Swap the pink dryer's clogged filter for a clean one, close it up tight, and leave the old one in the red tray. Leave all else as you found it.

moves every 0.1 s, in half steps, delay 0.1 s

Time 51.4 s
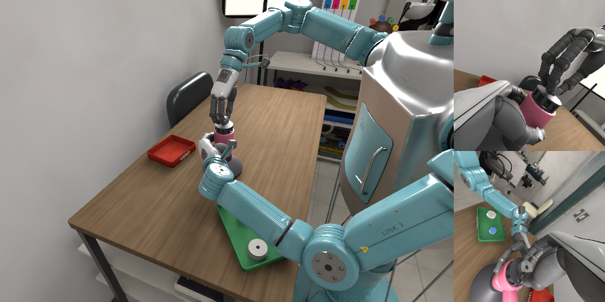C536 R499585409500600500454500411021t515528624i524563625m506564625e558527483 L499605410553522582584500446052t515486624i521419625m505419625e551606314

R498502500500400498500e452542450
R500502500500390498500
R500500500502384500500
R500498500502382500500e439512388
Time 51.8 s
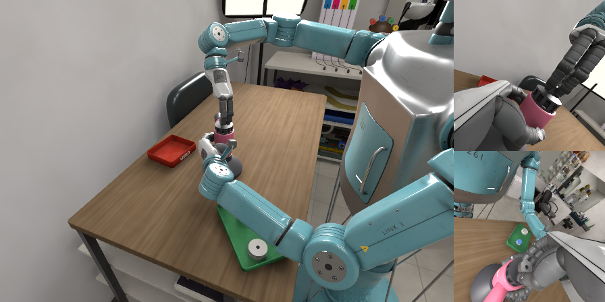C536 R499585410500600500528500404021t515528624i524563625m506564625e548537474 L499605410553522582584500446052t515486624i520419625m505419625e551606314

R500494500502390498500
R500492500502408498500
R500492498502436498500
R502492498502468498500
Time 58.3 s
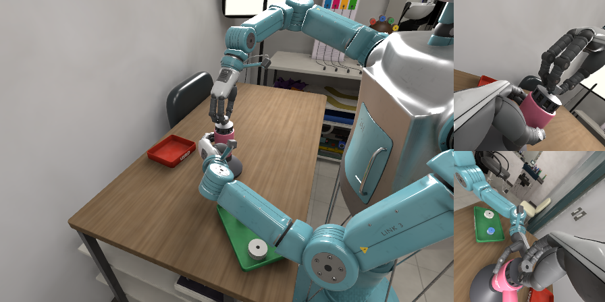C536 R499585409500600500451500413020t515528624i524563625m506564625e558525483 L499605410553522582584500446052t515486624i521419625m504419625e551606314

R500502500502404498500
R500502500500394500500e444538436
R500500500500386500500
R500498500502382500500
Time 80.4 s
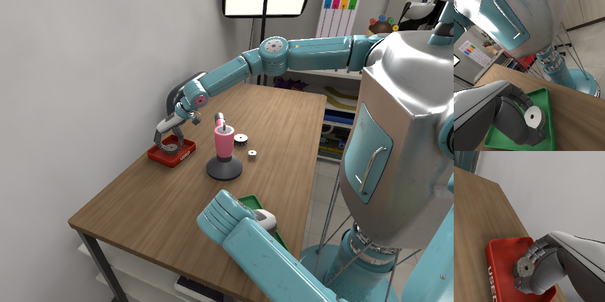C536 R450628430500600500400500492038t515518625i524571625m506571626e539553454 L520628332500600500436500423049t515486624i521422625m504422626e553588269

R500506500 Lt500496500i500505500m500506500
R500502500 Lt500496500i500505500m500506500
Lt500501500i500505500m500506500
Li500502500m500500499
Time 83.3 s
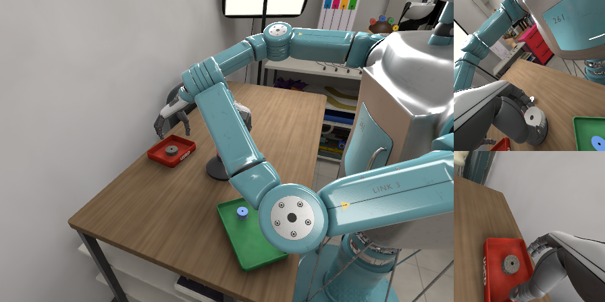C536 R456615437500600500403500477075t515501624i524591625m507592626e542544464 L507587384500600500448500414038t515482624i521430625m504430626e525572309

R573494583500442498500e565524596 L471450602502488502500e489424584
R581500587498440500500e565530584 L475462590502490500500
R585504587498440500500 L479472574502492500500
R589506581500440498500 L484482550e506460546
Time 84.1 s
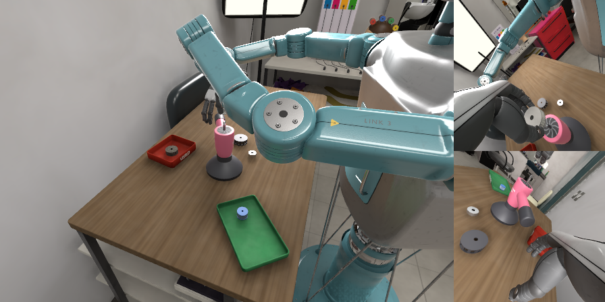C536 R492614468499600501453500412076t515501624i524592625m507592626e568552495 L500575410500600500456500410038t515482624i521430625m504430626e523549334

R602512473500452498500 L500500500500498500500
R582512445500462498500e528496516
R559516428500470498500
R535520430498480498500
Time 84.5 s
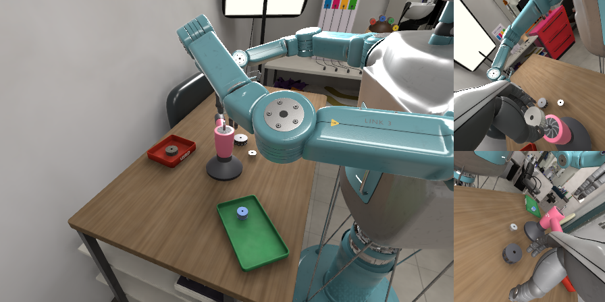C536 R511617461499600501483501401076t515501624i524592625m507592626e579552501 L500575410500600500457500410038t515482624i521430625m504430626e523549334

R516524444498490498500
R504524466500496498500
R502520484
R500510496 Lt501485497i499508498m501506498
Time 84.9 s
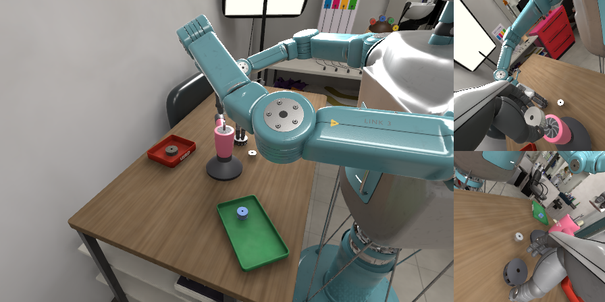C536 R515621451500600501490501400076t515501624i524592625m507592626e577554500 L500575410500600500457500410038t515482624i521430625m504430626e523549334

hold
hold
R500504500t500503500i500497500m500498500
R500510500t500505500i500495500m500495500
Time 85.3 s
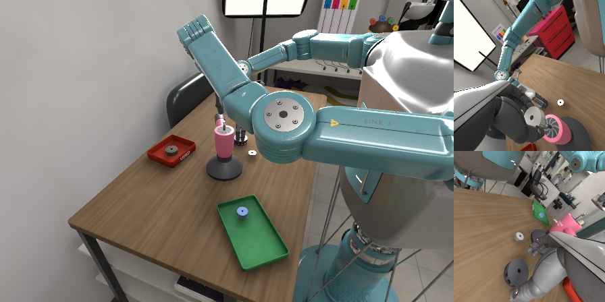C536 R514622451500600500490500400076t515501624i524592625m507592626e577554500 L500575410500600500457500410038t515482624i521430625m504430626e523549334

R502518500t500505500i500495500
R502524500498500500500t500505500i500495500m500495500
R500526500t500505500i500495500m500495500
R500524498t500505500i500495500m500495500
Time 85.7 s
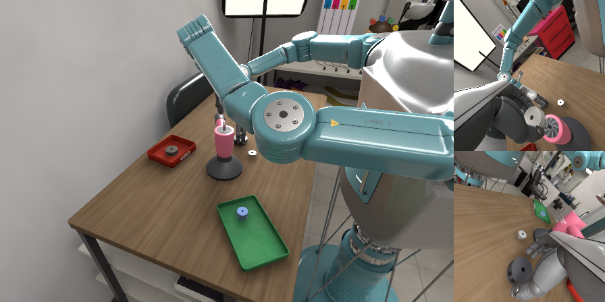C536 R515626451500600500490500400065t515506624i524586625m507587626e576556499 L500575410500600500457500410038t515482624i521430625m504430626e523549334

R500516498t500505500i500495500m500495500
R500510500t500505500i500495500m500495500
Rt500504500i500495500m500495500
Rt500504500i500495500m500495500
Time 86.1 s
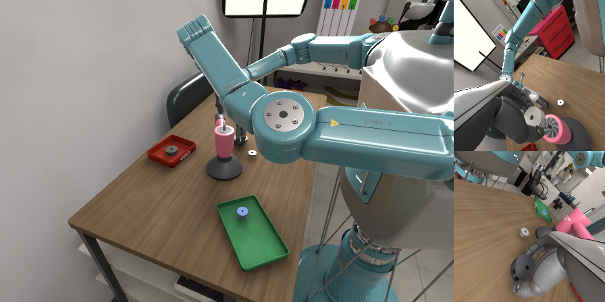C536 R515629450500600499490499400053t515512624i524579625m507580626e576558499 L500575410500600500457500410038t515482624i521430625m504430626e523549334

Rt500504500i500495500m500494500
Rt500499500i499500500m500494500 L500502500
Rt500504500i500499500m500499499 L500508500
R500498500t501510499i500497499m500498498 L500516500e498502494
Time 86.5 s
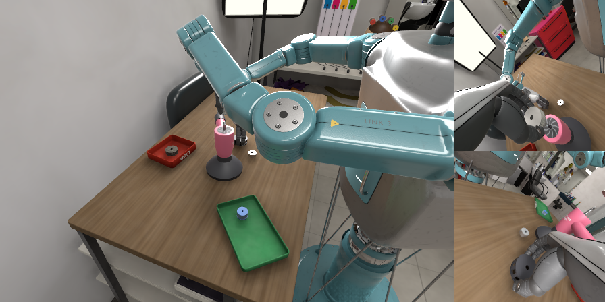C536 R515629450500600499490499400049t515512624i524577625m507576626e576558499 L500575410500600500457500410038t515482624i521430625m504430626e523549334

R500490500t501516498i500494499m500496498 L498526500e496502490
R500482500t501514498e502486504 L498532500e496502488
R500472500t500514498i499492499m499492499 L498532500e498506490
R500466500 L500528498e498506492
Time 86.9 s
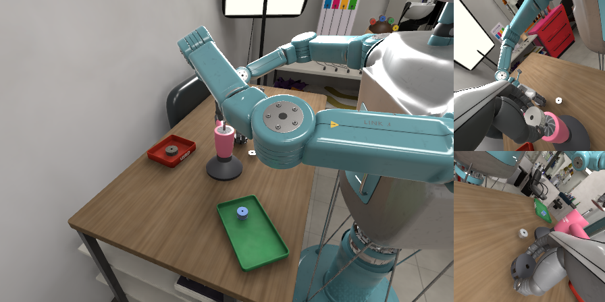C536 R515627450500600500490500400046t515515624i524576625m507577625e576557499 L500581410500600500457500410038t515482624i521430625m504430626e523550332

R500470500 L500520498
R500476500 L500510500
hold
R500496500 L500502500
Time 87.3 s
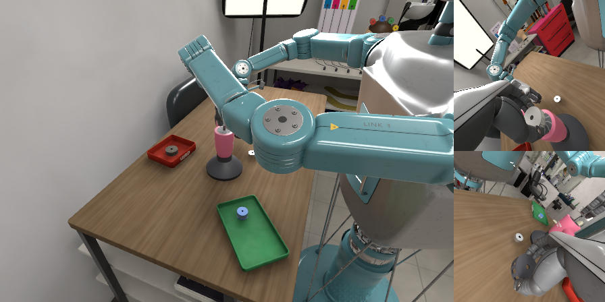C536 R515621450500600500490500400046t515515624i523576625m506576625e577554500 L500585410500600500457500410038t515482624i521430625m504430626e523551331

hold
hold
L500502500
L500508500
L500516500
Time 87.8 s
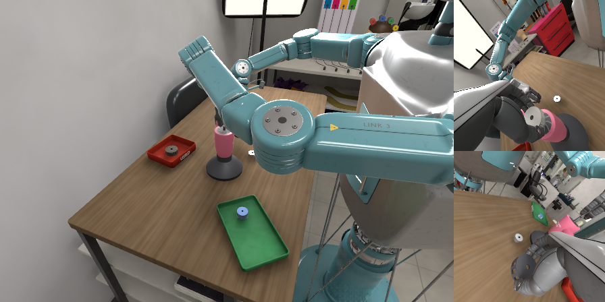C536 R515621450500600499490499400046t515515624i523576625m506576625e577554500 L500585410500600500457500410038t515482624i521430625m504430626e523551331

L500522500
L500524500
L500522500
L500514500
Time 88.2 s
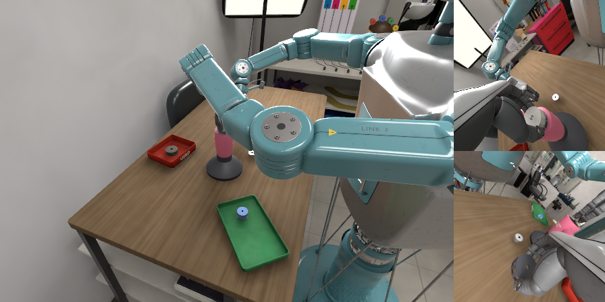C536 R515621450500600499490499400046t515515624i523576625m506576625e577554500 L500590410500600500457500410038t515482624i521430625m504430626e523554331

L500508500
L500504500
hold
hold
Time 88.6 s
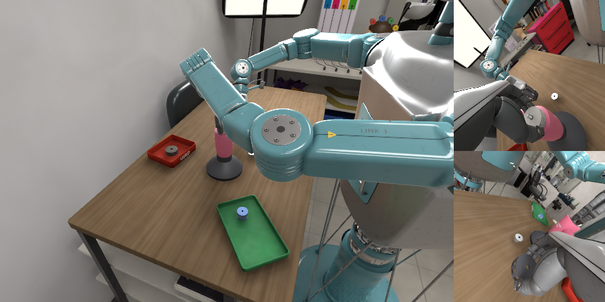C536 R515621450500600499490499400046t515515624i523576625m506576625e577554500 L500591410500600500457500410038t515483624i521430625m504429625e523555331

L500500500t500492499i500504499m500503499
Lt500500501i500500501m500501500
Lt500501500i500499500m500499500
Lt500501500i500498500m500498500
L500500500t500501500m500497500
L500494500t500502500i500497500m500497500
L500478500t500507500i500490500m500490500
L500464500498498498500t500512500i500485500m500486500
L498458500496490492500t500516500i500482500m500482500
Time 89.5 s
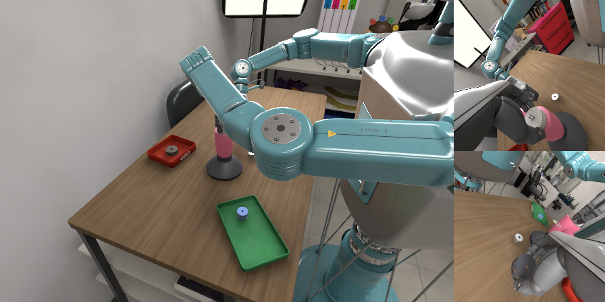C536 R515621450500600499490499400046t515515624i523576625m506576625e577554500 L500589410500600500457500410047t515487625i521425626m504424626e523554331

R500498500 L494458500494482486500t500517500i500482500m500482500e500462510
R498488496500498502500 L490472498492474476500t500513499i500486499m500485499e502460508
R498474488 L488488496492466468500t500506499e500468510
R496454478500498500500 L484500494492460462500i500496500e502484508
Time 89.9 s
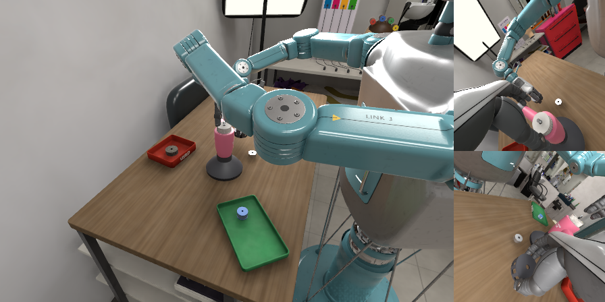C536 R515620450500600499491499400046t515515624i523576625m506576625e577553500 L499581410511599496468500405089t515506625i521402626m504402626e523547333

R494432468 L482504492494456462500m500499500
R494414460500496498500 L482508492498456460500
R492404452500494500500 L482510488500458460500i500501500
R486404446e466460480 L480512486504458460500
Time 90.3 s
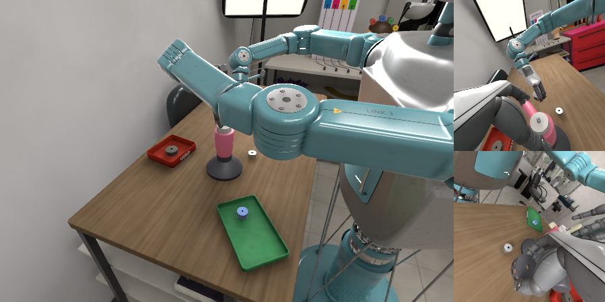C536 R514606444500600500493500400046t515515624i523576625m506576625e575549499 L497581408539592500499500400094t515507624i521398625m504398625e523546333

R482408440500496500500e460458474 L480514484506456460500
R476414434500494500500e454460466 L482518478510456460500
R471422428500494500500 L482522474514458462500
R465436424500494500500 L480524472518458464500
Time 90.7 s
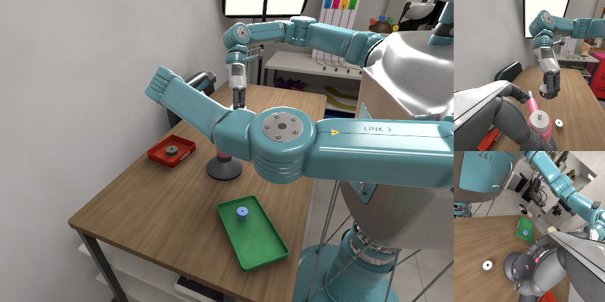C536 R510586431499600500497500400046t515515624i523576625m506576625e567540494 L494584406562576519530500405094t515507624i521399625m504398625e522554325

R465450422 L482530468520456464500
R465464428500496500500 L482534464522456466500
R472476440e460480450 L484540460524458468500e527564416
R480484458 L488544458526458470500e535566422
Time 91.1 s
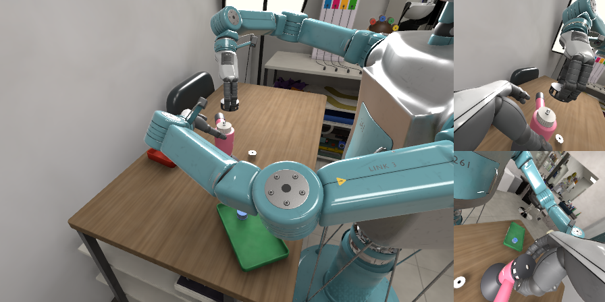C536 R502575415500600500500500400046t515515624i523576625m506576625e555535482 L490589400568553550559500419094t515507624i521399625m504398625e524567309

R488492476 L492548460528460474500
R496498490 L498544472524466480500
R498500498 L504538488518474486500
L508526502512486492500
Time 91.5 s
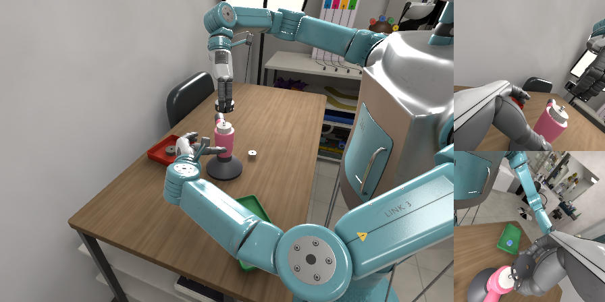C536 R500573409500600500501500400046t515515624i523576625m506576625e551533477 L487598393558529576580500440094t515507624i521399625m504398625e533582294

L510516508506494496500
L506506508
L502502504
L500500502500500500500
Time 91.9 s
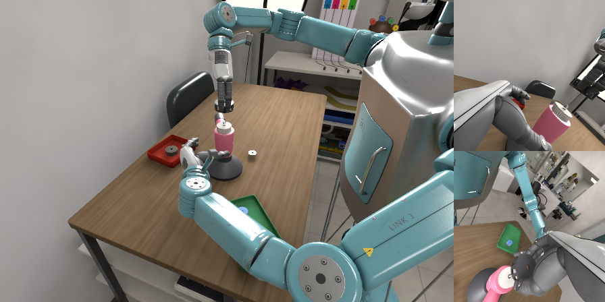C536 R499573409499600500501500400046t515515624i523576625m506576625e551533477 L489601394553522582584500446094t515507624i521399625m504398625e536587293

hold
R500502500
R500508500
R500518500500498500500
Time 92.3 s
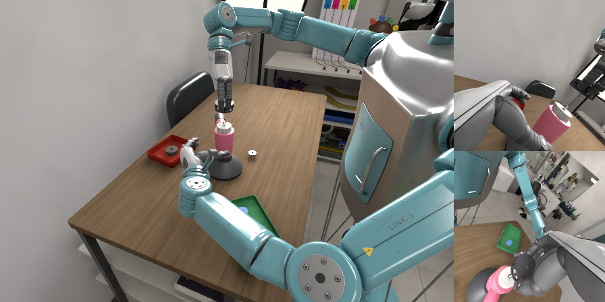C536 R499573409499600500501500400046t515515624i523576625m506576625e551533477 L489601394553522582584500446094t515507624i521399625m504398625e536587293

R500534502
R500546502
R500552502
R500550502
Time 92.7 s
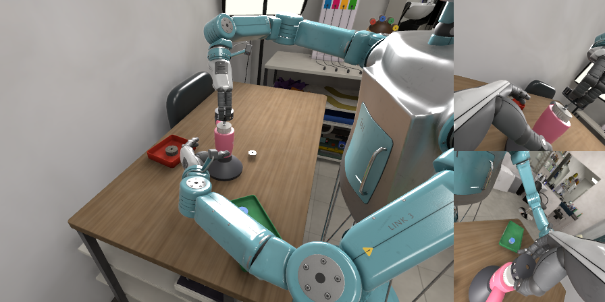C536 R499581409500600500501500400046t515515624i523576625m506576625e551537478 L489601395553522582584500446094t515507624i521399625m504398625e536587293

R500538502
R500526500
R500516500
R498508500
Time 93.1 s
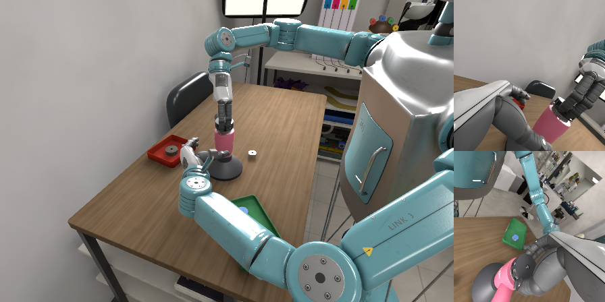C536 R499589409500600500501500400046t515515624i523576625m506576625e551541478 L489601395553522582584500446094t515507624i521399625m504398625e536587293

hold
R500500500
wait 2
R500502500
R500504500
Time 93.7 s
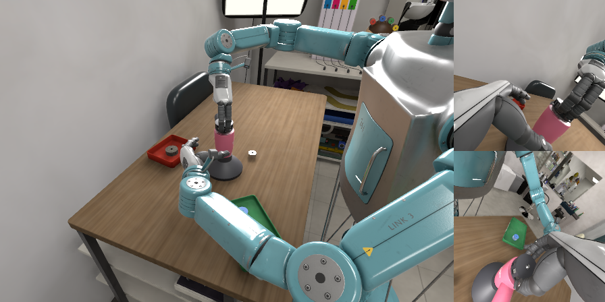C536 R499589409499600500501500400046t515515624i523576625m506576625e551542478 L489601394553522582584500446094t515507624i521399625m504398625e536587293

R500508500
R500508500
R500508500e500496500
hold
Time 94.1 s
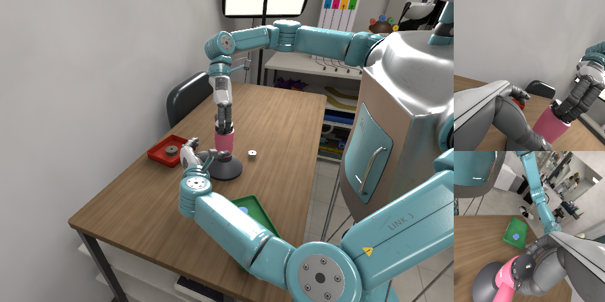C536 R499591409500600500501500400046t515515624i523576625m506576625e551542478 L489601394553522582584500446094t515507624i521399625m504398625e536587293

R500502500
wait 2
R500500500t500507499i500497499m500497499 L504502506t500494500i500506500m500505500
Rt500499500i500499500m500499500 L508504514
Ri500501500m500501500 L516506524t500494500m500505500
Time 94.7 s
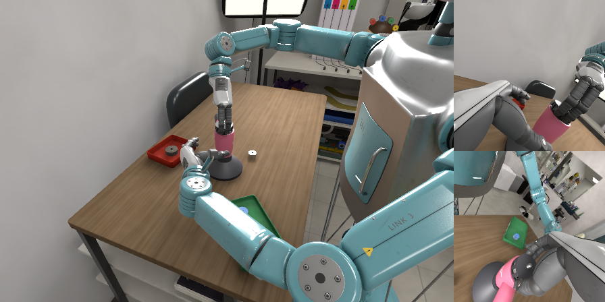C536 R499591409500600500501500400046t515514624i523576625m506576625e551542478 L489601395553522582584500446092t515506624i521400625m504399625e536587293

R500502500t500499500i500502500m500502500 L522508534t500494500i500504500m500505500
Rt500499500i500503500m500503500 L528510542t500494500i500505500m500505500
Rt500498500i500503500m500503500 L530512546t500494500i500505500m500505500
Rt500492500i500509500m500509500 L526510542t500494500i500505500m500505500
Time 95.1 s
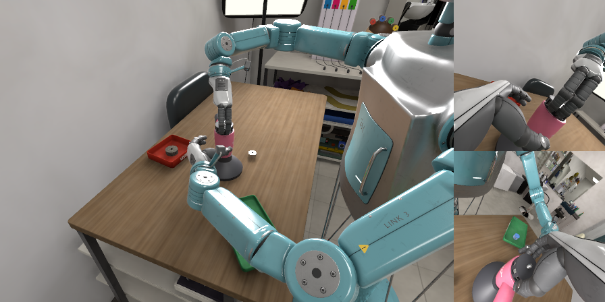C536 R499591409499600500501500400051t515512624i524578625m506578625e551542478 L493603402553522582584500445076t515498624i521407625m504406625e536589296

R500498500t500491500i500511500m500511500 L522510536t500494500i500505500m500505500e498502516
R500494500 L516506524t500495500i500505500m500505500e498500510
R500486500t501497500 L510504516t500495500i500505500m500505500e500500506
R504474498 Lt499500500i500505500m500505500e500502504
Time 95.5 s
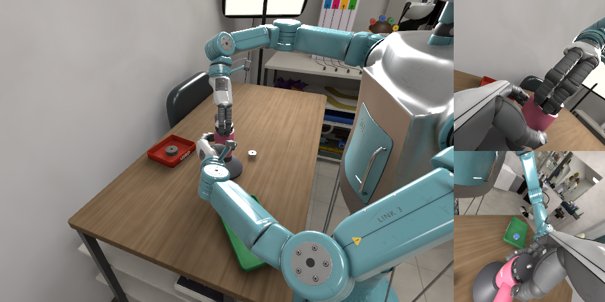C536 R499591409500600500501500400069t515504624i524588625m506589626e551541478 L498605409553522582584500445064t515492624i521413625m504412625e536590299

R512464498500502500500 Lt500501500i500505500m500505500
R532470500 Lt500501500i500505500m500505500
R552488502500504500500 Li500505500m500505500
R566524510500506500500 Li500499500m500505500
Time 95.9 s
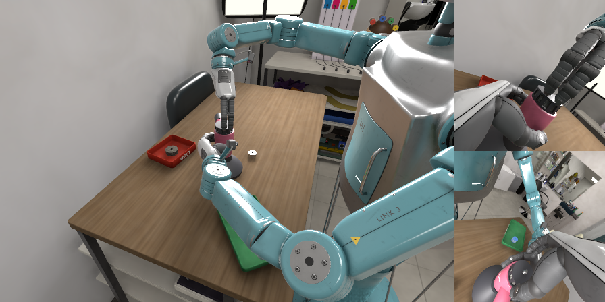C536 R503585409499600500500500400071t515503624i524590625m506590625e553539480 L499605410553522582584500446059t515492624i521418625m504418625e536590300

R570558521500508498500e546516550 L502500500t500499500i501500500m499500500
R562582536500508498500e550528550 Lt501485499i500509499m500504499
R550594548500506498500e552538546 Lt502471496i500518497m500508498
R538600554500506498500e550542540 Lt503462492i499525495m501513497
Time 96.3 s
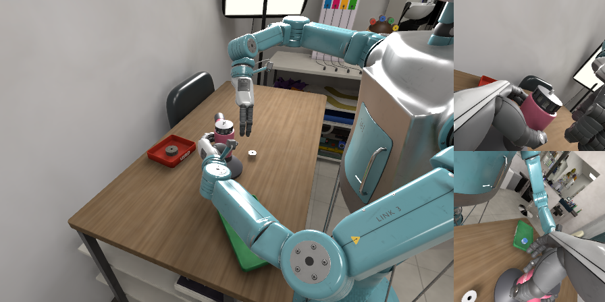C536 R516595414500600500495500400071t515503624i524590625m506590625e562542490 L499605410553522582584500446056t515490624i521419625m504420625e536590300

R530600554500506500500e544538532
R522588544 Lt503463491i499526495m500515497
R516572532500502500500
R508548518
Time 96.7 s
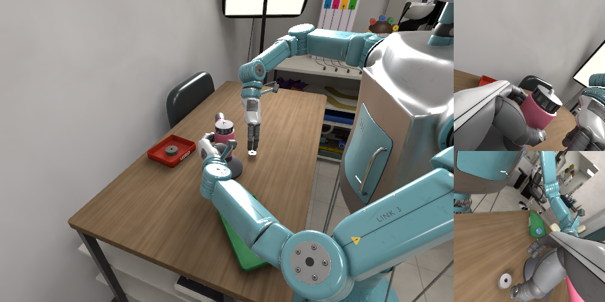C536 R523615424500600500491500400071t515503624i524590625m506590625e571550497 L499605410553522582584500446052t515488624i521421625m504421625e536590300

R502530508
R500514502
hold
L500500502500498500500
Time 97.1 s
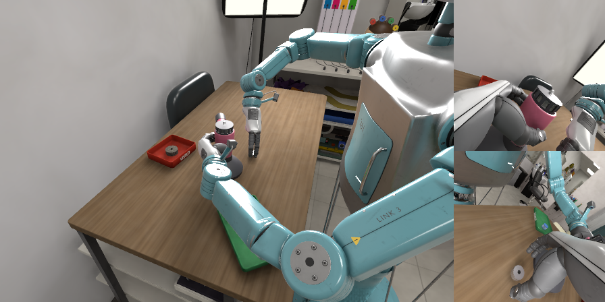C536 R524623427500600500491500400071t515503624i524590625m506590625e573553498 L499605410553522582584500446052t515488624i521421626m504421625e536590300

hold
hold
Rt500504500i500496500m500497500 L498500502500500500500
R498502500t500506500i500494500m500495500
R498506500t500506500i500494500
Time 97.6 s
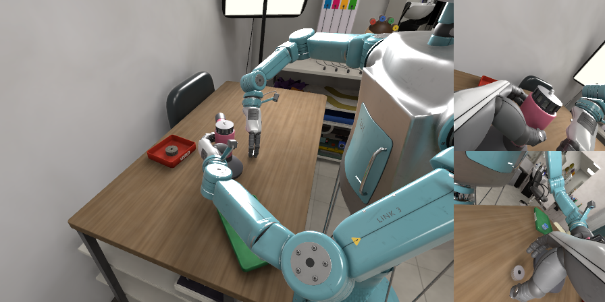C536 R525623427500600500491500400070t515504624i524589625m506590626e573553498 L499605410553522582584500446052t515488624i521421626m504422625e536590300

R498510502t500505500i500494500m500495500
R500512504t500505500i500495500m500495500 L500500500
R500512502t500505500i500495500m500495500
R498512502t500504500i500495500m500495500
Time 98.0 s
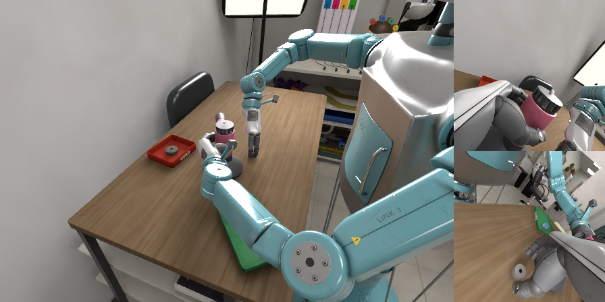C536 R524625427500600500491500400056t516511624i524581625m506583626e573554498 L499605410553522582584500446052t515488624i521421626m504422625e536590300

R498512500t500504500i500495500m500495500
R500514500t499504500i500495500m500495500
R500514500t499504500i500496500m500495500
R500510500t500504500i500496500m500495500
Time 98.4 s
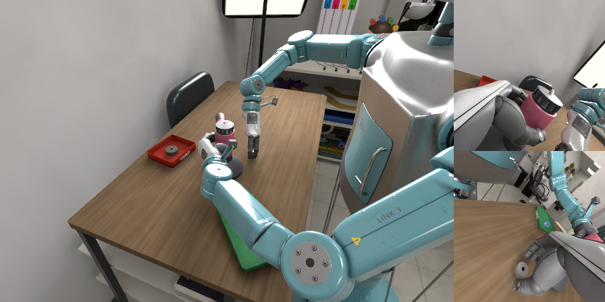C536 R524627427500600500491500400046t515516624i524575625m506577626e572556497 L499605410553522582584500446052t515488624i521421626m504422625e536590300

R500508500t500504500i500496500m500495500
R500508500t500504500i500496500m500494500
Rt500504500i500496500m500494500
Rt500504500i500496500m500494500
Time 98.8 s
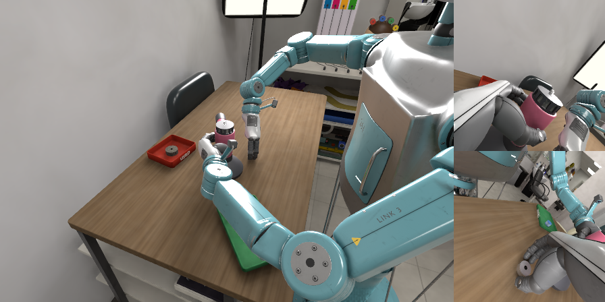C536 R524629427500600500491500400035t515520624i524570625m506571626e572556497 L499605410553522582584500446052t515489624i521421626m504422625e536590299

Rt500504500i500496500m500494500
Rt500504500i500496500m500494500
Rt500504500i500496500m500494500
Rt500505500i500496500m500494499
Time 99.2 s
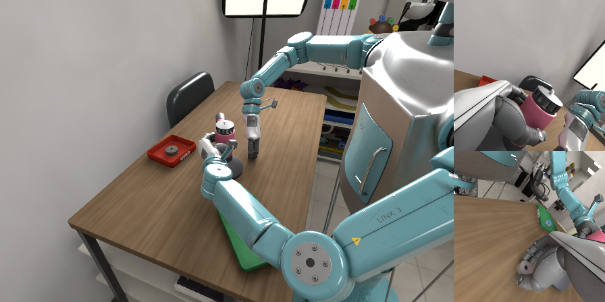C536 R524630427500600500491500400025t515524624i524566625m506564626e572557497 L499605410553522582584500446052t515489624i521421626m504422625e536590299

Rt500499500i500496500m500500499
R500492500i500496500
R500482500t500505499i500500499m500497499
R500472500t501512497i500499499m500494498
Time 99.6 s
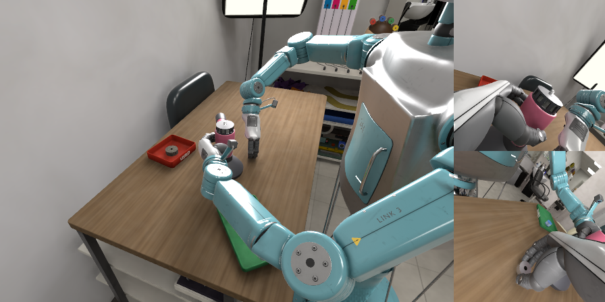C536 R524629427500600500491500400024t515523625i524562625m506562625e572556497 L499605410553522582584500446052t515489624i521421626m504422625e536590299

R500466500t501512498
R498468502i499497499m500494498e504484504
R498476502t500510498i499496499e502484502
R500488500
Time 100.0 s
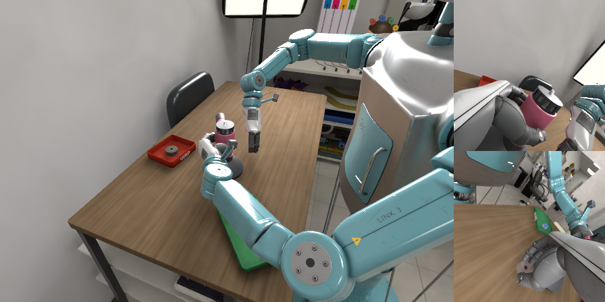C536 R524623427500600500491500400021t516526624i524563625m507562625e573554498 L499605410553522582584500446052t515489624i521421626m504422625e537590300

Rt500511497m499493497
R500500500
hold
R498498500
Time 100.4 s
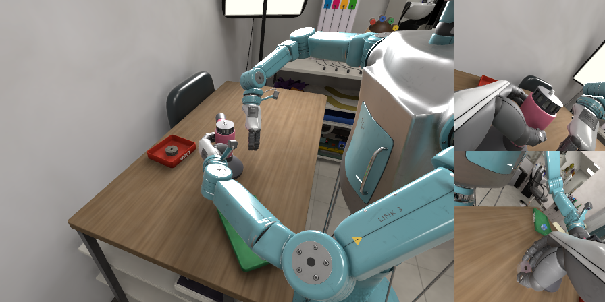C536 R524621427500600500491500400020t516527624i524563625m506561625e573552498 L499605410553522582584500446052t515489624i521422626m504422625e537590300

R498488496500498500500
R496472492500494500500
R492448486500490500500
R488426480500484500500
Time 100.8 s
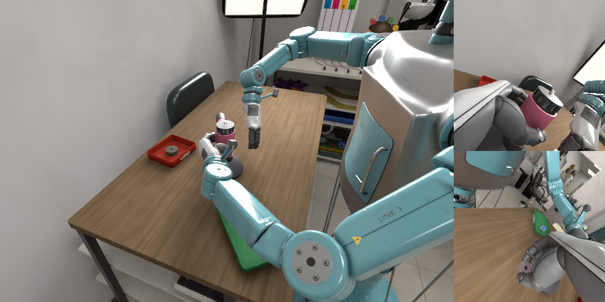C536 R524618426500600500493500400020t516527624i524563625m506561625e572552498 L499605410553522582584500446052t515489624i521422626m504422625e537590300

R482408474500480500500e470464482
R476396470500478500500e462458474
R466394470500478498500e454456464
R456400468500476498500e448458454
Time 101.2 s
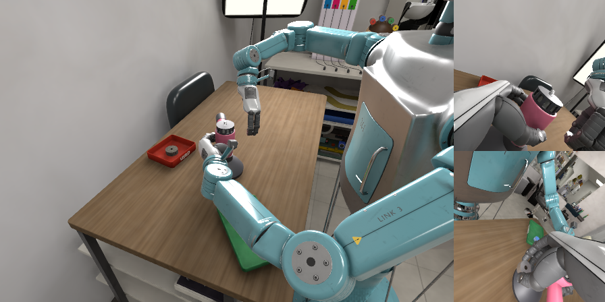C536 R520599421500600500506500400020t516527624i524563625m506561625e567545494 L499605410553522582584500446052t515489624i521422626m504422625e537590300

R444414464498474500500
R436430462500474500500t500512497i499495499m500492497
R436452464500478500500t500513497i499494499
R442472468500482500500
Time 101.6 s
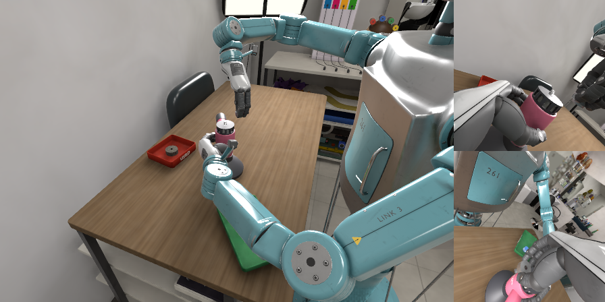C536 R509580414500600500525500403020t516527624i524563625m506561625e554537481 L499605410553522582584500446052t515489624i521422626m504422625e537590300

R456490478500488500500
R472498486500492500500
hold
R496502500
